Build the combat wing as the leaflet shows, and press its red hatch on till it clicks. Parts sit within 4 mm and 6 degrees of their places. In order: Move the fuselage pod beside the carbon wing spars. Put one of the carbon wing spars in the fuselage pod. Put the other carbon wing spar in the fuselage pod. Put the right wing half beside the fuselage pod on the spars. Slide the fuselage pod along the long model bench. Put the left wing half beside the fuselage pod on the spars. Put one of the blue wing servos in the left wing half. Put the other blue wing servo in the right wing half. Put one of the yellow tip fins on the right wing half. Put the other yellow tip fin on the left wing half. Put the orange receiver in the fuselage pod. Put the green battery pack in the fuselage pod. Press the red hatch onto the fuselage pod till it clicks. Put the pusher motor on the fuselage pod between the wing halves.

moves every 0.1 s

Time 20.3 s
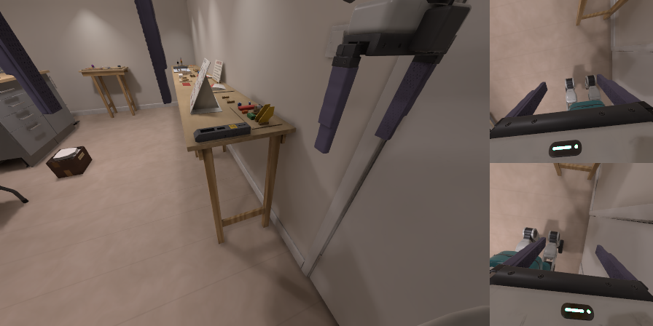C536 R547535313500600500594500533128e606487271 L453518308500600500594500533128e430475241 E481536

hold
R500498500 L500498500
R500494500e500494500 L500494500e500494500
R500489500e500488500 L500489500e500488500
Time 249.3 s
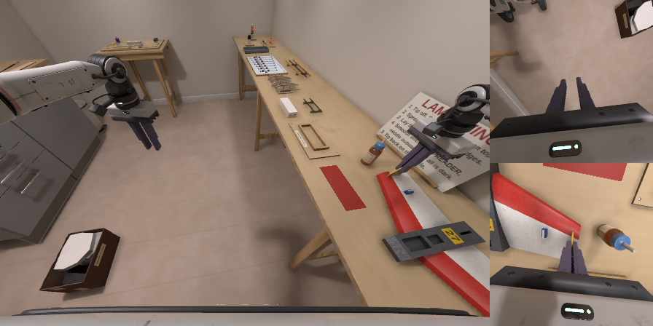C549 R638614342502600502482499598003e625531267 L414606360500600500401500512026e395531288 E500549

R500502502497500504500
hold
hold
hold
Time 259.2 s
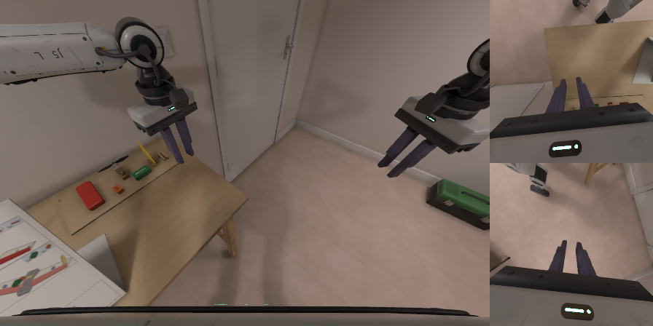C549 R594586319500600500482500598024e631521253 L457586330500600500442500418026e396516286 E500549

hold
L488504507
L475507514500501500500
L464511520500502500500
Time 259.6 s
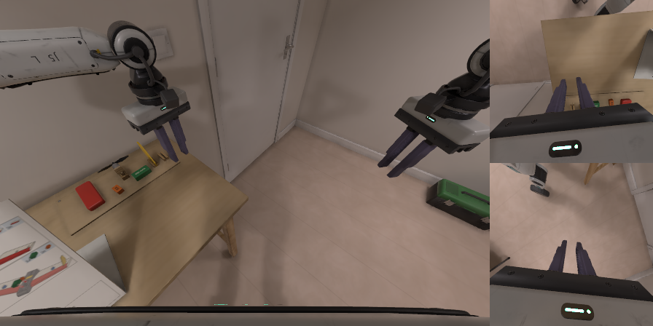C549 R594586319500600500482500598024e631521253 L449588334500600500441500419026e394518285 E500549

L457512525500502500500
L454513526500502500500
L454513526500502500500
L454514527
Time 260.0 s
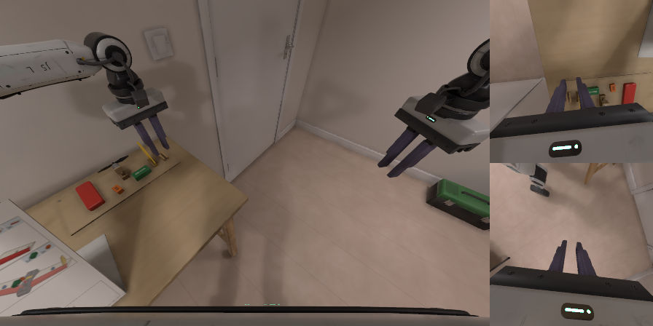C549 R594586319500600500482500598024e631521253 L432593343500600499439500421026e389523282 E500549

L454514527501502501500
L454513526501503501500
L455512525
L465510520
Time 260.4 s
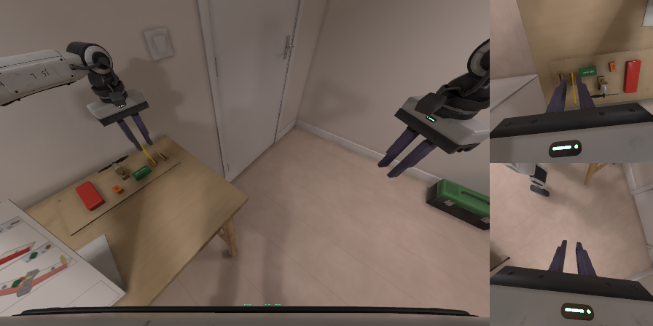C549 R594586319500600500482500598024e631521253 L409600356500600499437500422026e389527283 E500549

L476507514501501500500
L488503508
L495500504
L499500502500500501500
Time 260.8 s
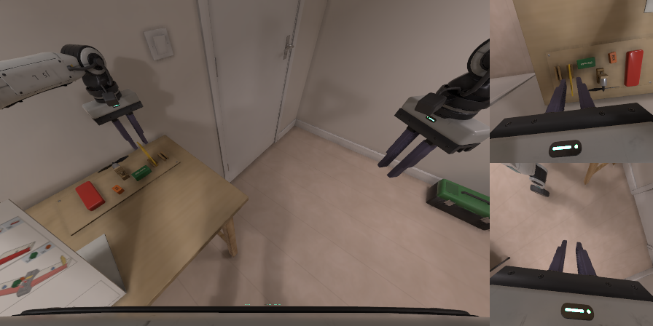C549 R594586319500600500482500598024e631521253 L405601359501600500436500423026e391529285 E500549

hold
hold
hold
hold
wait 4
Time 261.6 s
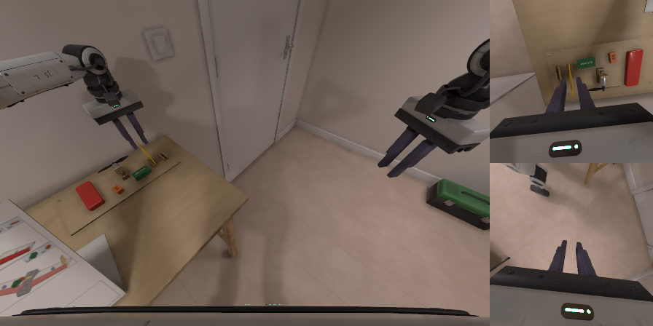C549 R594586319500600500482500598024e631521253 L405601359500600500436500423026e391529285 E500549

L502511500
L503521500500501500500
L502525500
L501523500e501507501
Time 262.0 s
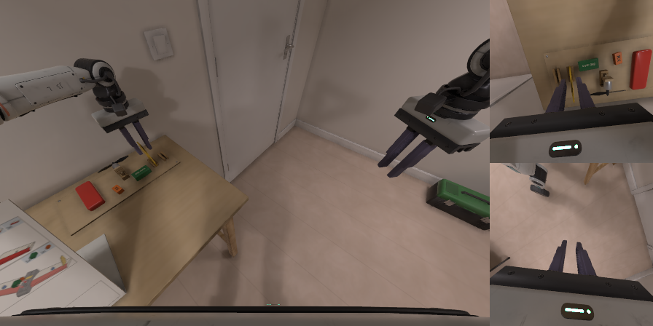C549 R594586319500600500482500598024e631521253 L405610359500600500435500424026e392532286 E500549

L500522500e501506500
L500520501
L500513500
hold
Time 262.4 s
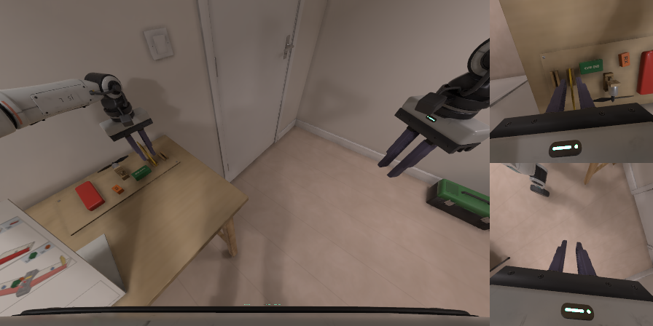C549 R594586319500600500482500598024e631521253 L406616359500600500435500424026e392535286 E500549

hold
L500499500501500500474
hold
L499500500500500500500
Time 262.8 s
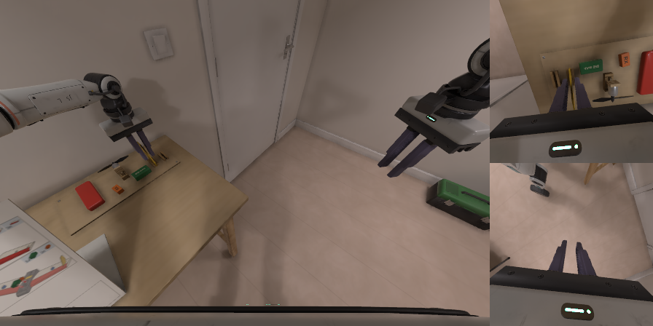C549 R594586319500600500482500598024e631521253 L406616359500600500435500424018e392535286 E500549

hold
hold
hold
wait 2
R492503507500493500510 L501488498
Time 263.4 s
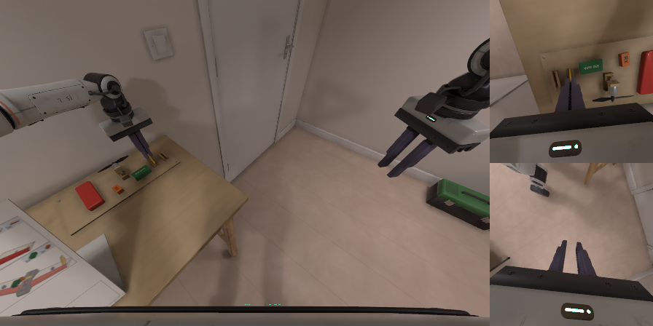C549 R594586319500600500481500598024e631521253 L406616359500600500435500424003e392535286 E500549

R484507514500485500500 L503475493500503500500
R477509520500478500500 L509472478500509500500
R472511524500473500500 L516475463499514500500
R470512526500471500500 L519477456499516500500
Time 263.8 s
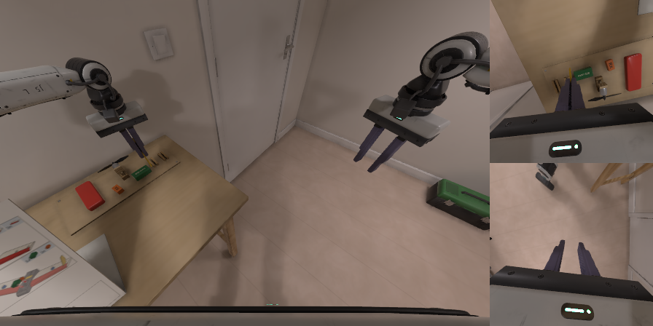C549 R583591328500600499448501585034e625519264 L410604348499600501425500434003e385529279 E500549

R470512527501471501500 L519477455499517499500
R470512526501471501500e477497529 L519477454499517499500
R470512526501471500500 L520477454499517500500
R470512526501472500500 L520477455498518500500
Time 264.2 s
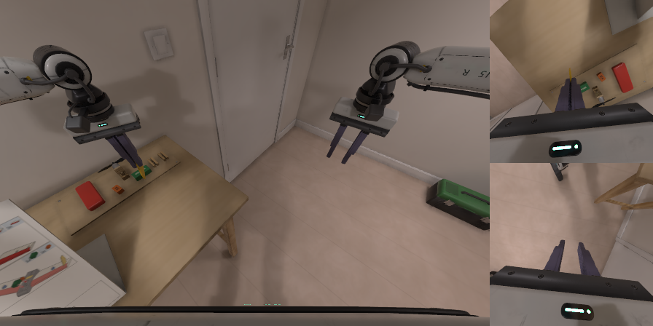C549 R570596340501600499416501555034e614518278 L419594328499600502410500456003e375526268 E500549

R471512526501472501500 L520477455498518499500
R471512527501471501500 L520477455498517499500e491491482
R470512526501471500500 L519477455499517500500
R470512526501471500500 L519477455499517500500
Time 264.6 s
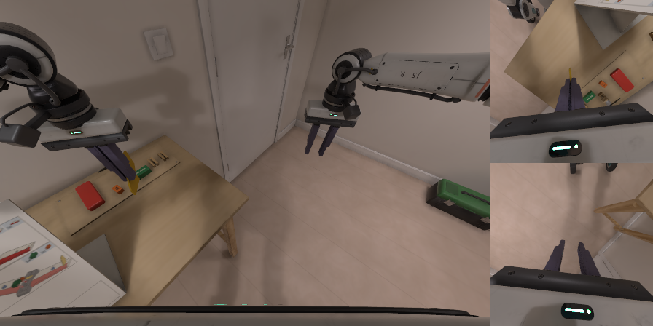C549 R556601351500600499401500514034e601522289 L427584309499600502402500480003e371523259 E500549

R472511525501472500500 L519478457499517499500
R477509520501478500500 L515482465498513500500
R484506514501485500500 L510488475498509500500
R492503508501492500500 L507493487499505499500
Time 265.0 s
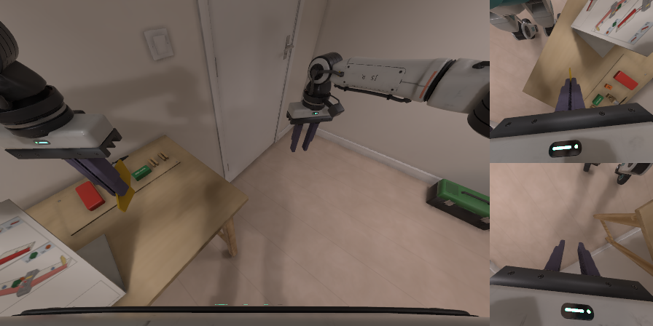C549 R548605359500600500401500484034e589526296 L433577295500600501400500498003e370521256 E500549

R497501504500497500500 L503497494499502499500
R499501501500499501500 L501499498499501500500
hold
hold
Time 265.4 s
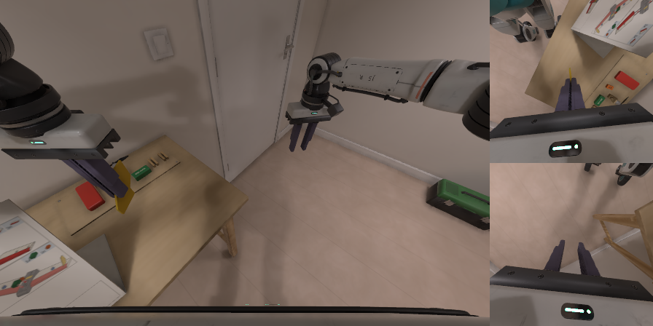C549 R547605359500600500402499483034e588527297 L433577294500600500400500499003e370521256 E500549

hold
B499500501
B494500503
B484500508
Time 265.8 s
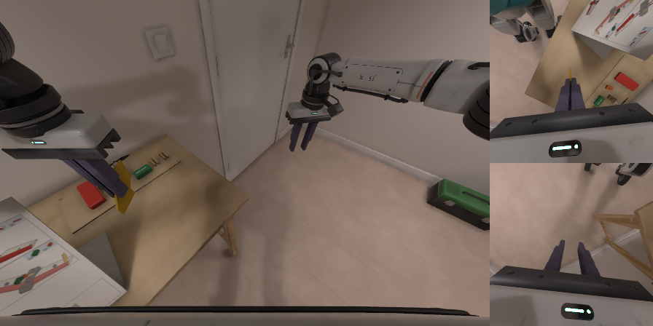C549 R547605359500600500402499483034e588527296 L433577294500600500400500499003e370521255 E500549

B473500514
R500498498 B463499520
B454499525
R500499500 L500500499 B446499529
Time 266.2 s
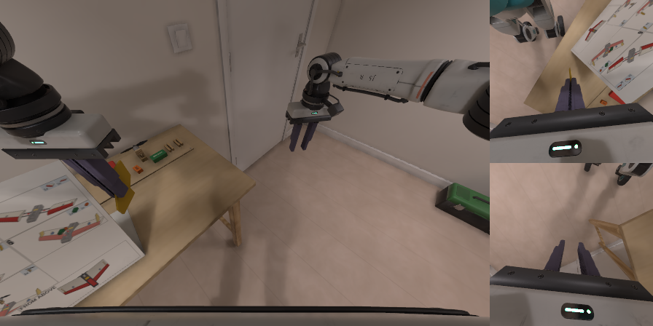C549 R547605359500600500401499483034e589527299 L433577294500600500400500499003e370521260 E500549

R499499499 B440498532
B437498534
B435498535
B435498535
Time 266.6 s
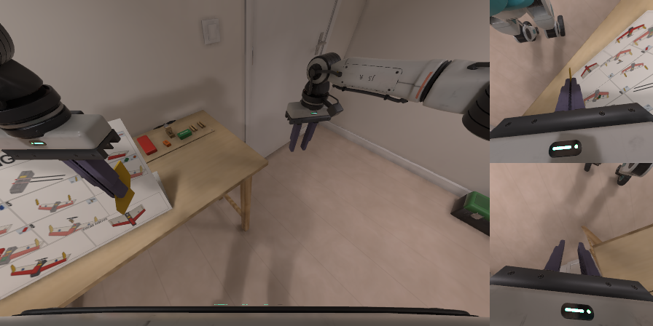C549 R547605359500600500401500483034e589527299 L433577294500600500400500499003e371521261 E500549

B437498534
B441498532
B447498528
B454499524
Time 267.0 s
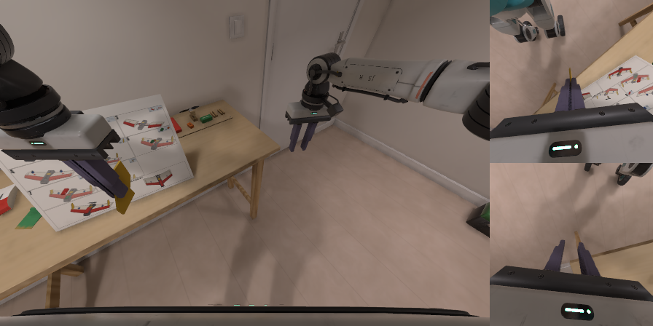C549 R547605359500600500401500483034e589527299 L433577295500600500400500499003e370521260 E500549

R501501501500500500500 B463499520
B473500515
B484500509
B495500505
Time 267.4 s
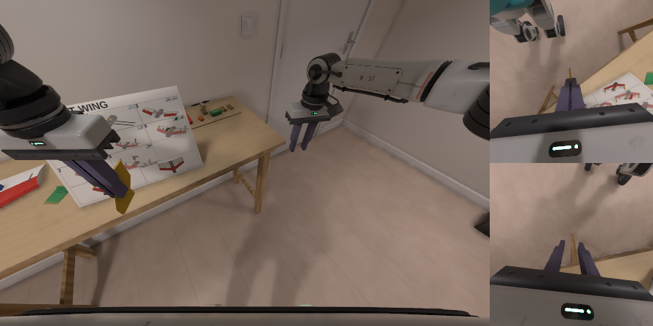C549 R547605359500600500401500483034e588527297 L433577295500600500400500499003e370521256 E500549

B507500507
B518500516
L500501502 B529501528
L499501501 B539501539
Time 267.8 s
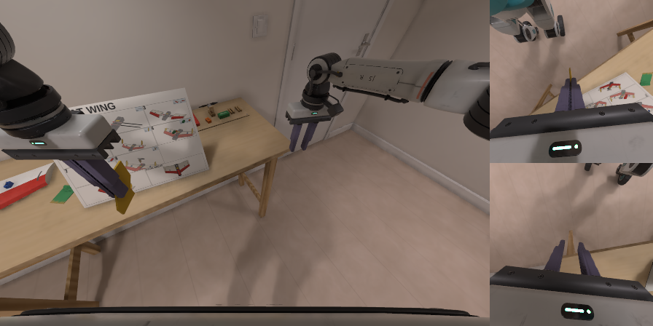C549 R547605359500600500402500483034e589527294 L433577295500600500400500499003e370521256 E500549

B548502547
R499501501 B556503554
B561504560
R498500501 B564504563
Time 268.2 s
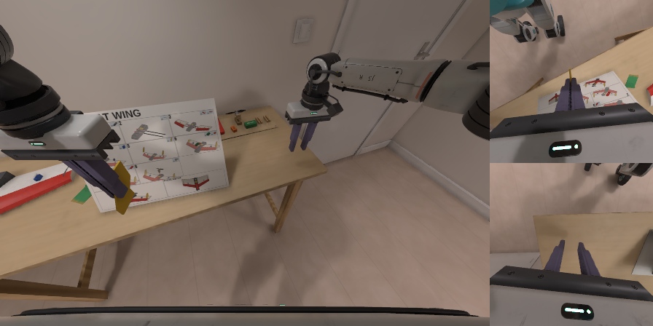C549 R547605359500600500402500483034e590527291 L433577294500600500400500499003e371521255 E500549

L499500500 B564504563
B563503562
B559503558
B554503553
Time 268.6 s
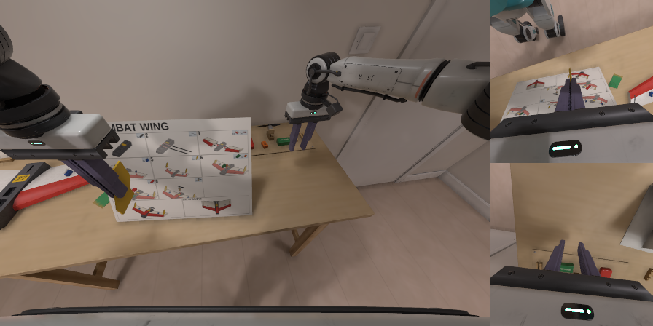C549 R547605359500600500402500483034e589527292 L433577294500600500400500499003e371521255 E500549

B547502546
B538501537
R501500499 B527501527
R502499499 B515501516
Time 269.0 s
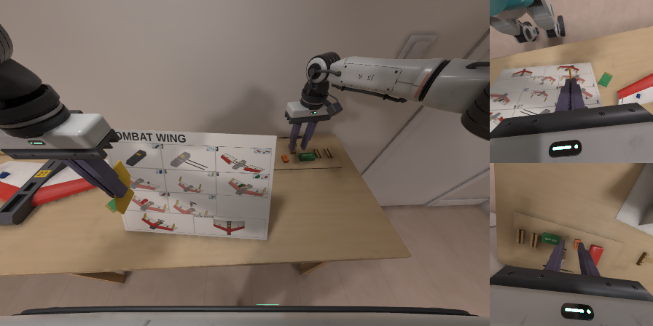C549 R547605359500600500402500483034e588527295 L433577294500600500400500499003e370521255 E500549

R502499498 L501499499
hold
hold
hold
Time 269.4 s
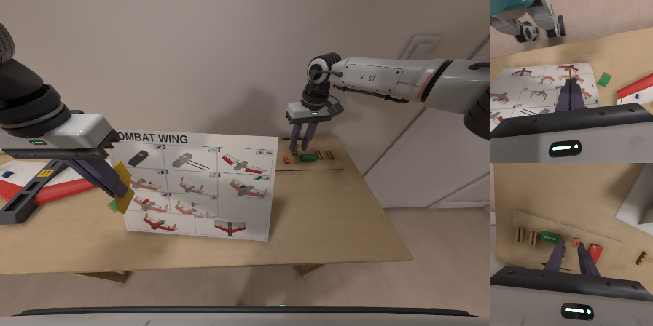C549 R547605359500600500401500483034e588527297 L433577295500600500400500499003e370521256 E500549

hold
hold
hold
R489508504500499500500 L493491506
R480516508500497500500 L484481513
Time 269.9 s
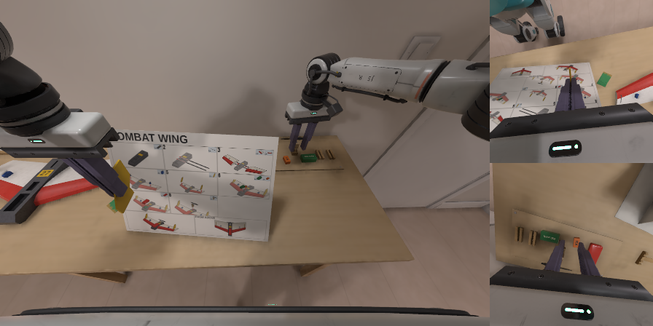C549 R545606360500600500402500482034e586527298 L432575296500600500400500499003e370521256 E500549

R485513507 L476473519
R495504503 L472467522
L472464522
R500500500 L471464523501499501500
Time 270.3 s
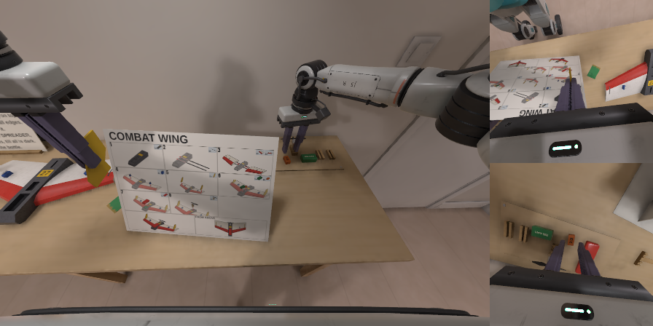C549 R542610361500600500402500480034e582530299 L421561304501600500400501499003e370519255 E500549

L470465524e506487505
L471465524e508480504
L471467524e510474502
L469473525e511473501
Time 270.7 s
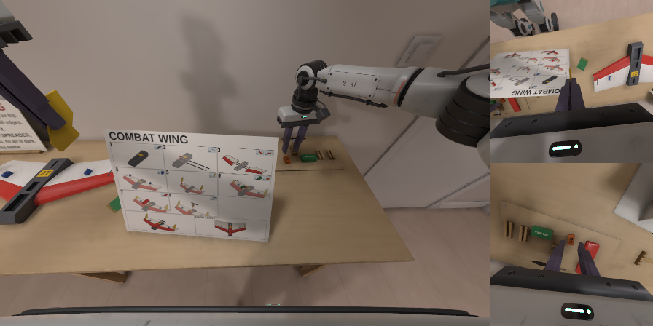C549 R542610362500600500402500480034e582530299 L408546315501600500400501498003e373511256 E500549

L469495525501499500500e506484498
L471519525503499498500e498501496
L474535523503500498500
L477543519503500498500
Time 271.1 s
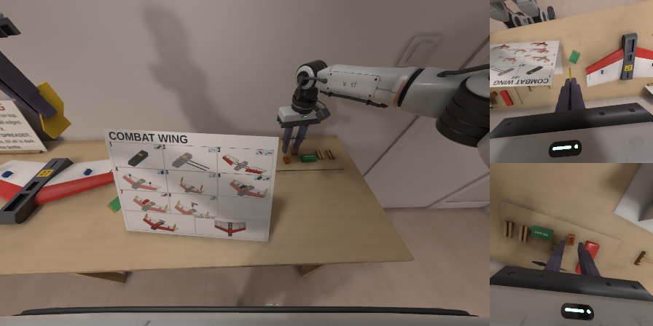C549 R542610362500600500402500480034e582530299 L395551325503600502400503498003e374509256 E500549

L480545518503499498500
L480544518503499497500
L480544518503500497500
L480544518503500497500
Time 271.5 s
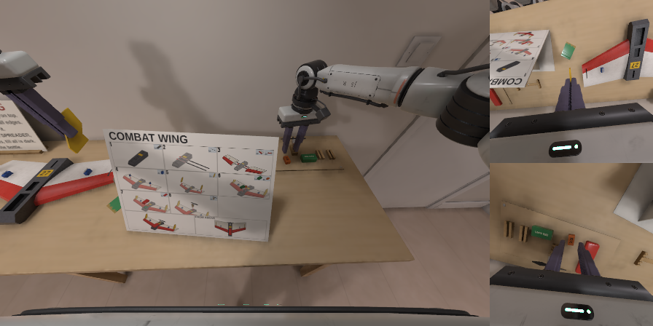C549 R542610362500600500402500480034e582530299 L386571333508600505400508497003e371518256 E500549

L480543517503500498500
L479543517503499498500
L479544518504499498500
L480543518503500498500
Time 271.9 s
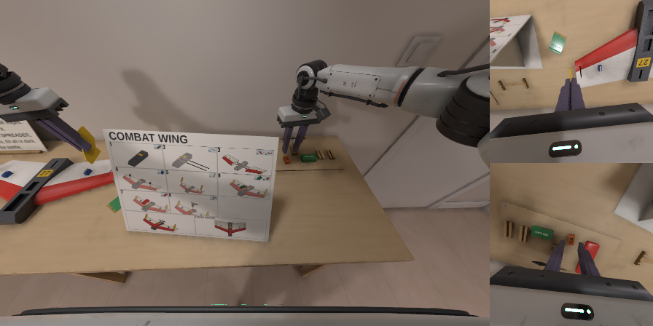C549 R542610362500600500402500480034e582530299 L377590341511599509401512497003e371524259 E500549

L482542517503500498500
L485539515503500498500
L491529508
L497518503
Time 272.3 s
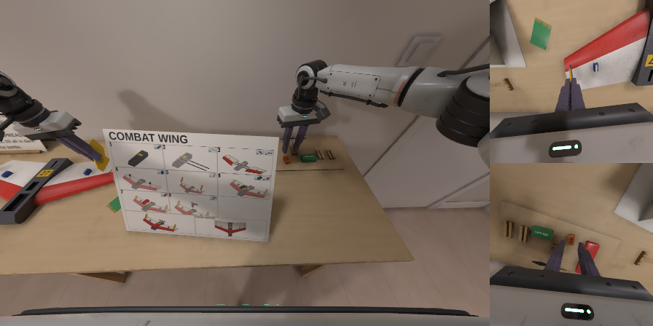C549 R542610361500600500402500480034e582530299 L371607346514598512401515497003e373530264 E500549

L500508501
L501503500
hold
hold
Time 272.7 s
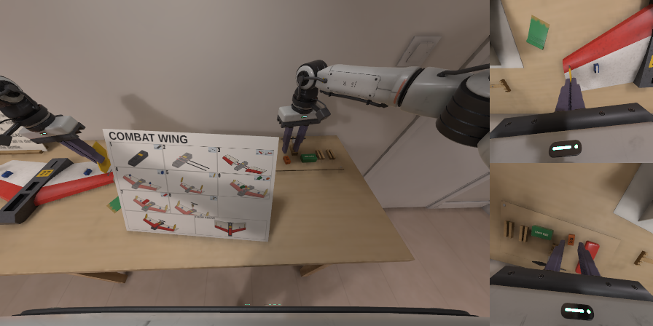C549 R542610362500600500402500480034e582530299 L371609346514598513401515497003e373531264 E500549

hold
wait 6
L501504500
L503507500500499499500
L503507500
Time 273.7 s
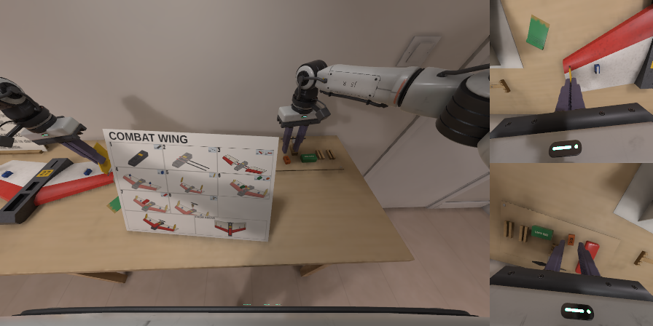C549 R542610362500600500402500480034e582530299 L371610346515598513401515497003e373532265 E500549

L501506500500500500500
L499504500
hold
L498502500
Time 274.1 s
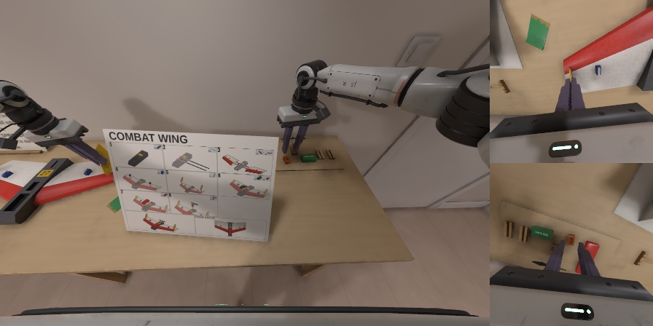C549 R542610362500600500402500480034e582530299 L372612346515598512401516497003e373532265 E500549

L497503500500500501500
L499504499499500505500
L502504498498500508500e501493499
L503502499496500508500e506491508
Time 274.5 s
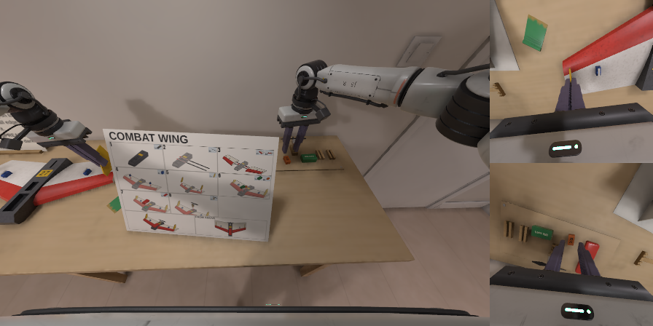C549 R542610362500600500402500480034e582530299 L371613346510599511401511497003e373531265 E500549

L502503501494500506500
L501504502493500505500
L501503502493500504500
L501501501
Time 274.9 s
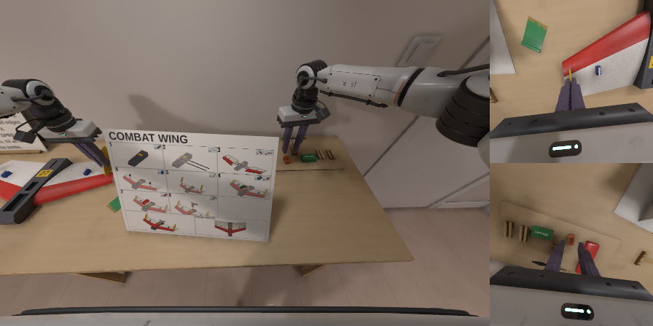C549 R542610362500600500402500480034e582530299 L372614346501600501400501496003e378530272 E500549

L501500501499500501500
L500500500
L500500500
L500501500
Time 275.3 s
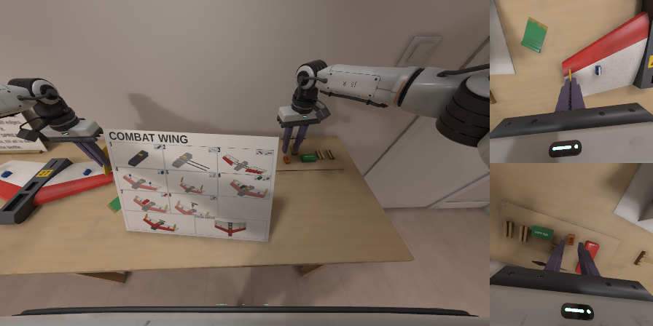C549 R542610362500600500402500480034e582530299 L372614347500600500400500496003e379530273 E500549

L499504501
L499508501500500500521
hold
hold
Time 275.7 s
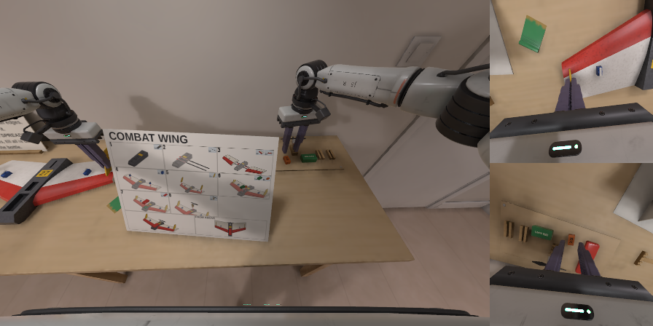C549 R542610362500600500402500480034e582530299 L372617347500600500400500496003e379531274 E500549

hold
hold
hold
hold
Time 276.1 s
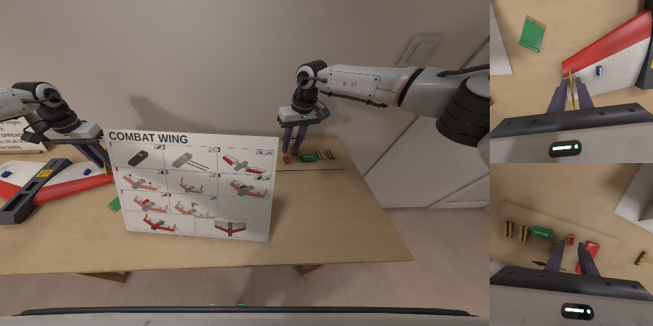C549 R542610362500600500402500480034e582530299 L372617347500600500400500496024e379531274 E500549

hold
hold
hold
hold
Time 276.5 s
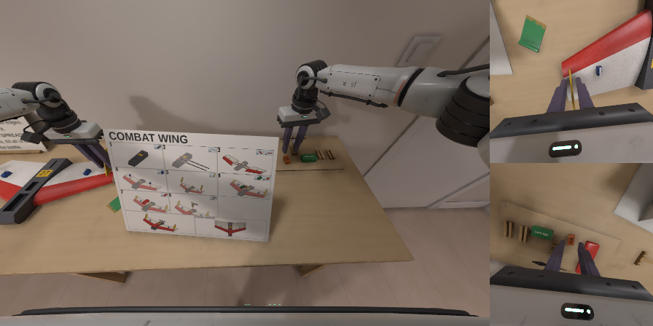C549 R542610362500600500402500480034e582530299 L372617347500600500400500496024e379531274 E500549

hold
R500508501
R500517501
R500521500 L500501500
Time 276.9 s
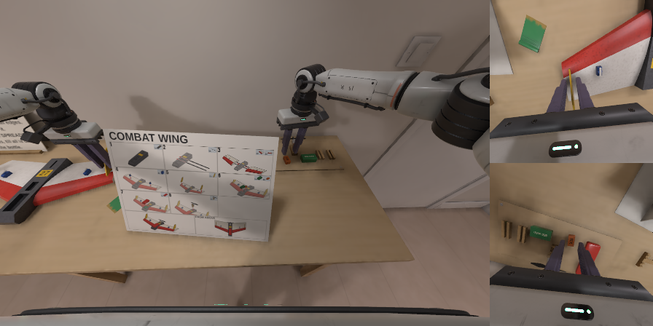C549 R542613362500600500402500480034e582532300 L372617347500600500400500496024e379531274 E500549

R500520500
R500519500
R500518500
R500511500
